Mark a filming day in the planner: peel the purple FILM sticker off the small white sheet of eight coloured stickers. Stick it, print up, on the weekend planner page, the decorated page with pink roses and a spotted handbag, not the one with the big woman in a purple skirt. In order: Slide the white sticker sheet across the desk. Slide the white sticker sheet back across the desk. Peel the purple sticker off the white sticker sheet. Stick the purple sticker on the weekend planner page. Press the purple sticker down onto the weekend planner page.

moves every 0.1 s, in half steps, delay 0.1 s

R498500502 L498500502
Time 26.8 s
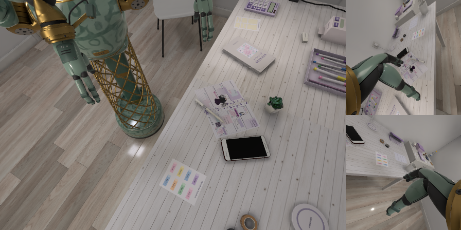C564 R443584317500600500530500404081t513490603i518589604m503590605e381528343 L518591376500600500471500596080t513510603i518411604m503411605e471524378

Rt506503501i500503499m500501500
Rt531522501i501508497m500508499
Rt549548489i503521488m500519496
R496500502t543570472i504527481m500530487
Rt511576460i504523481m500529483
Rt488557467i502514486m500516489
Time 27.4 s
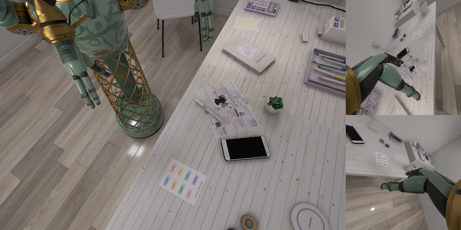C564 R443584317500600500530500404066t560530596i520607595m503608601e381528343 L519591376499600500471500596080t513510603i518411604m503411605e471524378

Ri501505494m500508492
Rt489512493m500505495
Rt493504499i500502497
Lm500501500
Rt497501500 Li498500500m500516499
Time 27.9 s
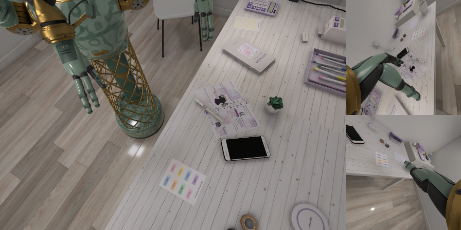C564 R443584317500600500530500404025t550586563i522618585m503628587e381528343 L519591376500600500471500596080t513510603i518411604m503411605e471524378

Li497500500m500537488
Li496500500m501547468
Li497500500m502536463
Li498500500m501517472
hold
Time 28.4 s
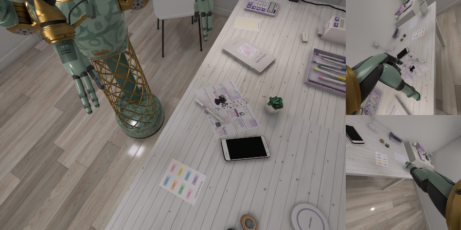C564 R443584317500600500530500404024t546587563i522618585m503629585e381528343 L519591376499600500471500596063t513510603i514411604m504459578e471524378

Lm500502494
Lm500500496
R498504502 L496504500
R498516502e502518498 L496514502e500518498
R496532500e502536498 L498530502e500534498
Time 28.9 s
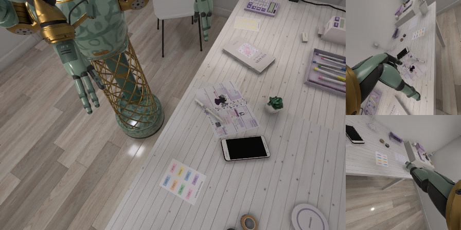C564 R443584317500600500530500404024t546587563i522618585m503629585e381529343 L518591376499600500471500596061t513511603i513411604m505463563e471524378

R496542500e502544498 L498542500e502544498
R498552502e504546496 L498550500e506544496
R498550502e504544496 L498550502e506544496
R498542502e502542498 L498542502e502542498
R498538502e502542498 L496538502e500542498
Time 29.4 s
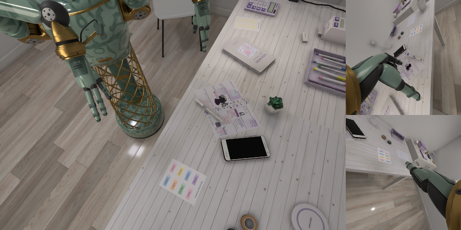C564 R443597317500600500530500404024t546587563i522618585m503629585e381539342 L519603376500600500471500596061t513511603i513411604m505463563e472535378

R496538502e502542498 L496538502e500542498
R496540502e502542498 L498538502e502542498
R498538502e502542498 L498538502e502542498
R498534502e502542498 L498534502e498542498
R498522502e500534500 L498522502e494536498
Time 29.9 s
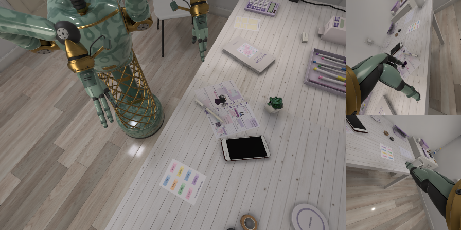C564 R443606317500600500530500404024t546587563i522618584m503629585e381551342 L518613376500600500471500596061t513511603i513411604m505463563e472546378

hold
hold
hold
hold
R508510488498496500500 L495504478500506500500t500498500i500502500
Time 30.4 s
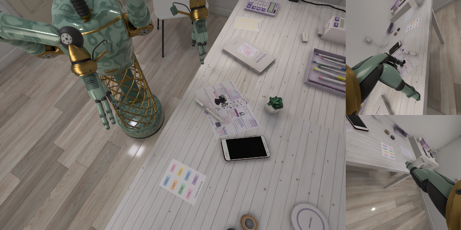C564 R443610317500600500530500404024t546587563i522618584m503629585e381555343 L518617376500600500471500596061t513511603i513411604m505463563e471550378

R519518477496490500500 L493506454498512500500t500492501i499508500
R527528465496484502500 L492508430498518500500t500489497i500511496
R533534457494482502500 L491510414498522500500t500486491i500515487
R538536453492480502500 L489512408498524500500t500487487i500512488
R537536455492480502500 L487512408496524498500t500489489i500510491
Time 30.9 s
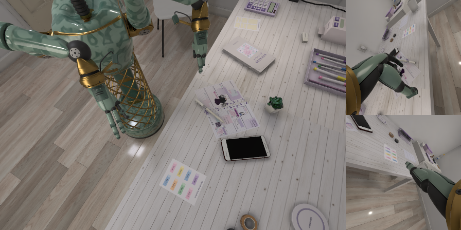C564 R448615310499600498538498407024t546587563i522619584m503629585e386559338 L517618364499600500481500598046t513501603i513422603m505463563e469553372

R535536457492480502500 L487512410496524500500t501489494i501510497
R535538457492480502500 L489512410496524500500t501490497i501509499
R535540457492480502500 L489514408496524500500t501495499i501505500
R535540457492480502500 L489516408496526500500t500498500i500503500
R533544459492480502500i500501499 L489518408496526500500
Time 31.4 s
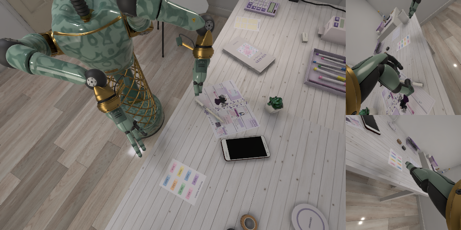C564 R460626296497599490557493418025t546587563i522619584m503629585e395571332 L515623335499600499506501600019t514483590i514440591m505463563e469560364

R531546461492480500500 L489520410496524498500t500499500
R529550463492480500500 L489524410496524498500t500497500i500501500
R525552467492482502500i500501499 L489528414496524500500t500496499i501505499m500500499
R519550477492484502500i500501499 L490530426496520500500t500498500i500501500m501500500
R512546486494484500500 L494532442496518500500t500496499i501505499m500500499
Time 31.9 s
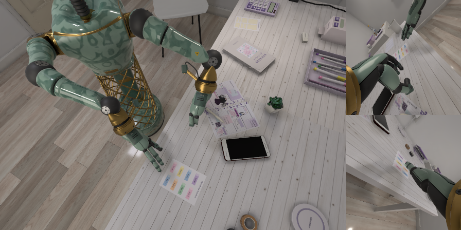C564 R469638285498599484570490429025t546587563i522620583m503629585e403586329 L512628312499600497528503596016t514481591i514441591m505463563e476571356

R504536494496488500500i500501499 L495530462498514500500t500501500i500498500m500500501
R500524500496492500500 L497526482498510498500t500501500
R498512504 L496516496
hold
hold
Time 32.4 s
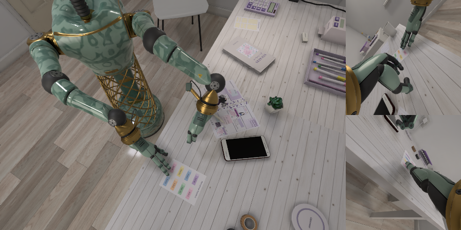C564 R473649281499598479578488438026t546587563i522621581m503629585e406595329 L512637299498600496540504591015t514480590i514442591m505463563e482581353

Lm500500499
R494500504
hold
R492500506
R490500508 L494498504
R492498508 L494498506
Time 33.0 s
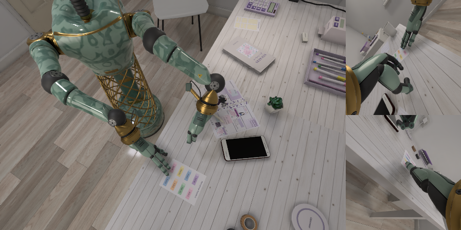C564 R472649281499598479578488438026t546587563i522621581m503629585e406595328 L512637299498600496540504591015t514480590i514441591m505463562e482581353

hold
hold
R496510504
R496520504500500502500
R496522506
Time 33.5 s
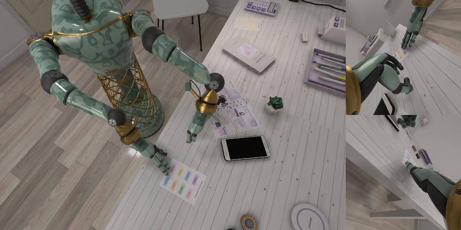C564 R472650282498598479578488438026t546587563i522621581m503629585e405594328 L511636300498600496540504591015t514480590i514441591m505463562e481580353

R496518508
R493512516500498500500i500498502
R489508530500494500500m501499502
R487504544500492500500i502498502m502498503
R484504554502490502500i502497503
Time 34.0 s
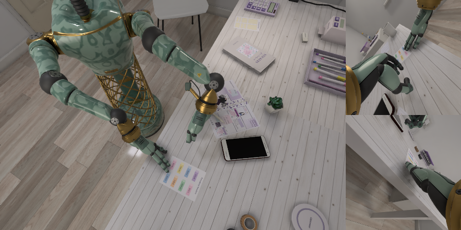C564 R471653285500598478579487440027t546587563i521622579m502631583e405594328 L511636300498600496540504591015t514480590i514441591m505463562e482580353

R482504557502490502500m502498502
R482504559502490502500i502497504m503497503
R484504558502490502500i502497503
R484504556502490502500i502496504m502497503
R484504552502490504500m502496504
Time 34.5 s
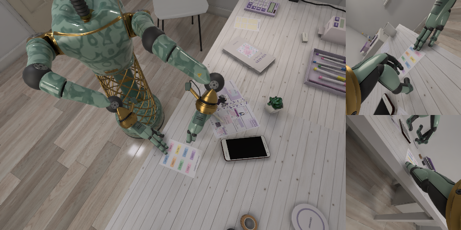C564 R469653299502597478584486448027t546587563i522622580m504630584e400586327 L511636300498600496540504591015t514480590i514441591m505463562e482580353

R487506544502492504500
R489506534502494502500
R491504526502494502500i502498503m502496504
R493498516m502497503
R496490508i501497504m502497503
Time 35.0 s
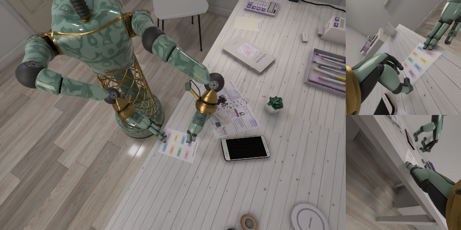C564 R467653308503597478587486453026t546587563i523621580m504629585e398583327 L511636300498600496540504591015t514480590i514441591m505463562e482581353

R496482504i500497504m501498503
R496478504i500498502
R496486504i499501499m499501499
Ri499502497m498502498
R496500502
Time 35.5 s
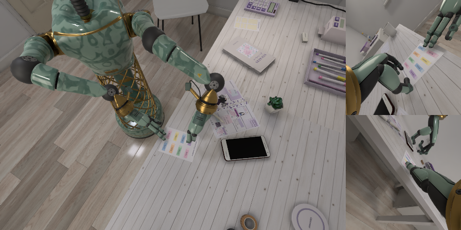C564 R467649308502598479587488453024t546587563i523619583m505627587e397579328 L511636300498600496540504591015t514480590i514441591m505463562e482580353

hold
hold
hold
R498500500
hold
hold
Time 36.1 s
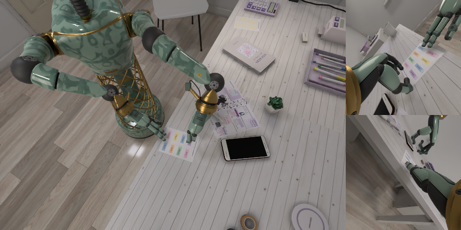C564 R467649308502598479587488453025t546587563i523620581m503629586e397579328 L511636300498600496540504591015t514480590i514441591m505463562e482580353

R498500502
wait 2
R512500500500502500500 L496504502500498500500
R524504497 L494510500500496500500
R526512497500502500500 L494516500500496500500
R520516499500502500500 L492520500500494500500
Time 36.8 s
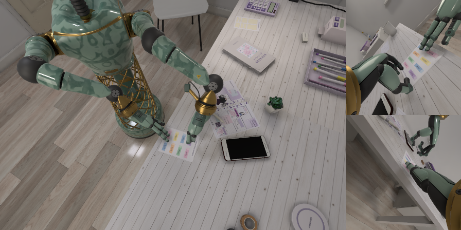C564 R470649308502598479587488452025t546587563i523620581m503629586e400580329 L511638299498600496539504592015t514480590i514441591m505463562e481581353

R510518500 L492520500500494500500
R500520502 L492520500500494500500
R496522502i500500501 L494518500500494500500
R496526502i500499501 L496516500
R496522502m501497504 L498514500500498500500
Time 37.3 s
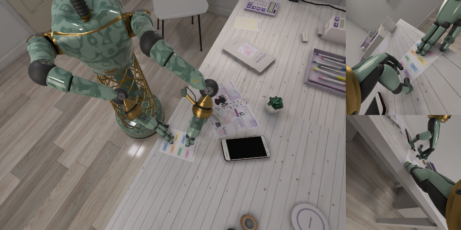C564 R473654307503598478586487451029t546587563i522624577m502632581e404585330 L510643299498600496534504594015t514480590i514441591m505463562e480583352

Ri501495507m502496505 L500510500500496500500
Ri502494507m502495506
Rt499500500m503494507 L498502500
Ri502493508
Ri502494507m503492509
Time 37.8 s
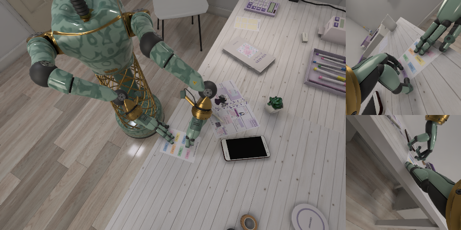C564 R474655307505597477586485452029t546587562i522624576m503633580e404586329 L510645298498600496532504595015t514480590i514441591m505463562e480584351

Rt501500500i502492509m503492510
Ri502491510m503491510
Ri502491510m503491511
Ri502491510m503492509 L500500500
Ri502491511m503492510
Ri502490511m503490511
hold
Rm503491510
R492520506i501490511m503491510 L502504496
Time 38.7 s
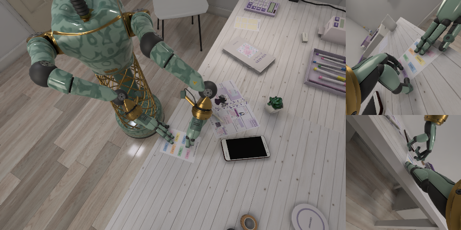C564 R474654307505597477586484451027t547587562i523623578m503631583e404586329 L510645298498600496532504595015t514480590i514441591m505463562e480584351

R490526506m503490510 L504510490502502498500
R490528504i502489511 L504514492
Ri502487513 L502512496
Rm503487513 L502510498
Rm503487513
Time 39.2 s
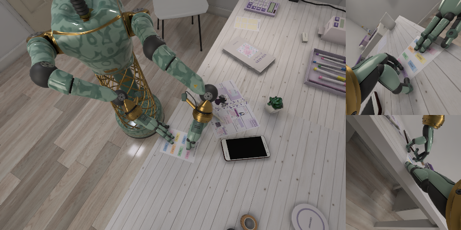C564 R474655306507597476586482452028t547587562i523623578m503631582e404587329 L511647297499600497533503594015t514480590i514441591m505463562e482588351

Ri501486514m503487513
Rm503486513
Ri501485514m503486514 Li499500501
Ri501485515m503486514 L500504498
R490526506i501484515 L498504496
Rm503485514 L498506494
R490526506i501483515m503484514 L498506494t499500501
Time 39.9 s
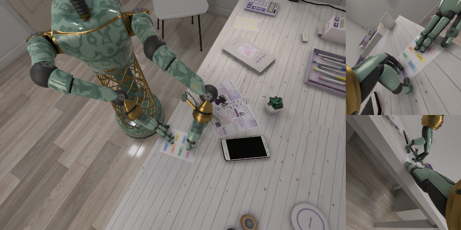C564 R474654306507597476586482452027t547587562i522622579m503630584e404588329 L511647297499600497533503594015t514480590i514442591m505463562e482588351

Rm503484515 L498506494i499498501
Ri502483515
hold
Ri502483515m504484514
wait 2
Ri502482515m504484514 L498506494498502502500t499499500
L498504494496502502500
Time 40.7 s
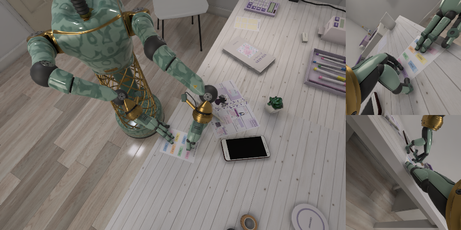C564 R474654307507597476585481451026t547587562i522621581m503629585e404588329 L511647296499600497533503594015t514480591i514441592m505463562e482588351

L498504496496500502500
Ri502482515 L498504496496500502500i500500499
L500502496494500502500t499498500i500501499
L500502496494500502500
Rm504484514 L498502496496500502500
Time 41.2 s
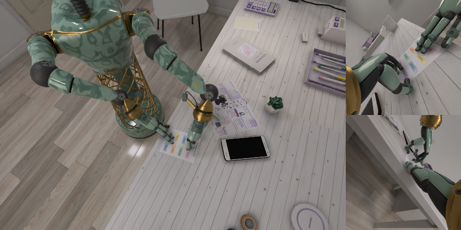C564 R474654306508597476585481452025t547587562i522621581m504629585e404587329 L510647296497600492533509594017t514481591i514441591m505463562e483588351

Ri502482516 L498502496496500502500t500497499
L500502496496500502500t500496499
L500502496496500502500
Ri502483515 L498502496494500502500t499495499
L498500496
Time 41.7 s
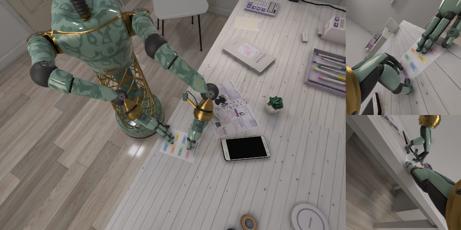C564 R474654306508597476585481452025t547587562i523621581m504629586e404587329 L510647296496599488533513594017t514482591i514441591m505463562e483587352

hold
Lt500495498
Ri502483514 Lt500494498
hold
hold
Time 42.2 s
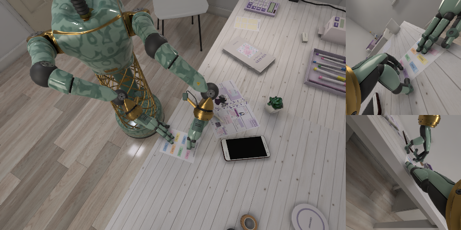C564 R474654306508597476585481451025t547587562i522621581m504629586e404587329 L510647296495599487533514594016t514481591i514441591m505463562e483587352

Ri502482514m504485514 L498500496
Lt500494498
hold
Rm504486513 L498500494
Ri502482515
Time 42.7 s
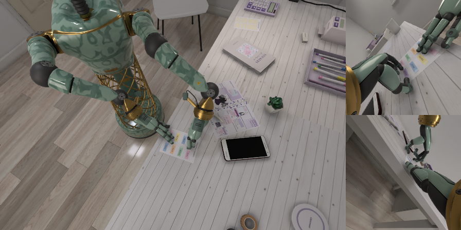C564 R474654306508597476585481451025t547587562i522620581m504629586e404587329 L510646296495599487533514593014t514479590i514441591m505463562e483586352

L498502496t500497500
hold
hold
Rm504486512
L498504494t500498500
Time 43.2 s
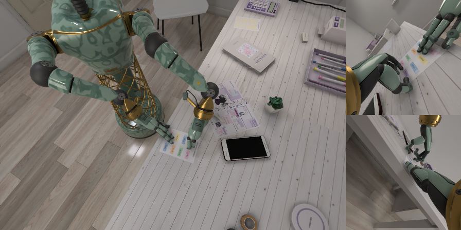C564 R474654306508597476585481451025t547587562i523620581m504629586e404587329 L510646296495599487533514593014t514479590i514441591m505463562e483586352

hold
Rm504485512 Lt500498500
Ri502482515 Lt500498500
hold
Rm504484513 Lt499498500
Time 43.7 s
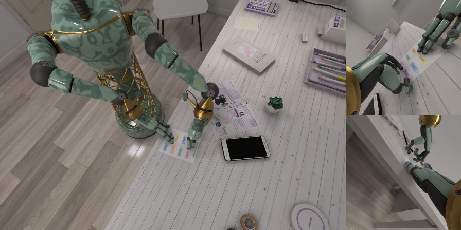C564 R474654306508597476585481451025t547587562i523620581m504628586e404587329 L510646296495599487533514593015t514480590i514441591m505463562e483586352

Rm504484514
hold
Ri501482515 L498502494
Rm504485514
hold
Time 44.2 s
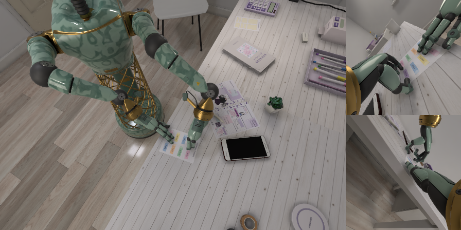C564 R474654306508597476585481451025t547587562i523620581m504628586e404587329 L510646296495599487533514593016t514481591i514441591m505463562e483587352

Rm504486513 L498502494
hold
Lt500496499
hold
Lt500496498
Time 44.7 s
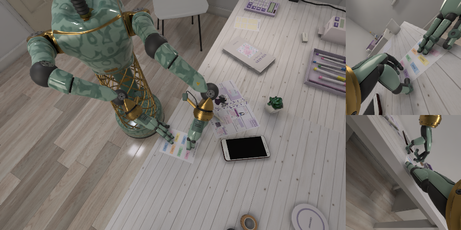C564 R474654306508597476585481451025t547587562i522620581m504629586e404587329 L510646295496599487533514593016t514481591i514441591m505463562e483587352

hold
Lt500495498
Ri501483515m504486512
L498504494
L496504494
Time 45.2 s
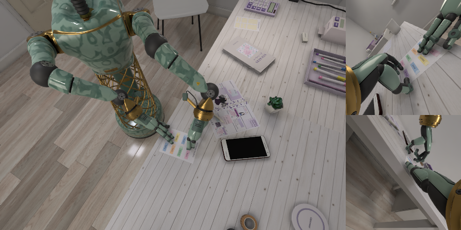C564 R474654306508597476585481451025t547587562i522621581m504629586e404587329 L510646295496599487533514593015t514480590i514441591m505463562e483587352

Lt499496500
Ri502483515
Lt500496500
Ri502484514
hold
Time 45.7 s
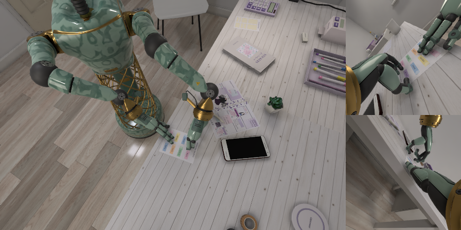C564 R474654306508597476585481451025t547587562i522621581m503629586e404587329 L510646295496599487533514593015t514480590i514441591m505463562e483587352

hold
L498506492
hold
Rm505487512
L498504494t500496500
